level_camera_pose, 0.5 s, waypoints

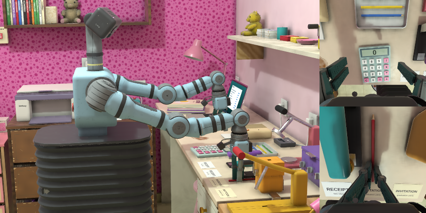R 289 639 1822, -1 100 0, 15 0 -99, 6. L 274 542 2223, 10 99 1, 12 0 -99, 120. Camera 657, 0 19 98, 100 2 0
R572660705499600500515500401006 L569636806510599501512500401120

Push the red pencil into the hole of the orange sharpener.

R575638703537593498544481412000 L568636805
